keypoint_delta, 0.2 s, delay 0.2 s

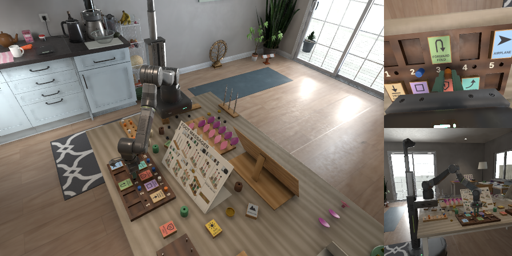R -292 979 740, 0 100 0, -54 -1 84, 18. Base. Camera 1042, 2 65 76, 100 -3 0

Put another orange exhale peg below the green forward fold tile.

R501510500490500515509500486 B500500500
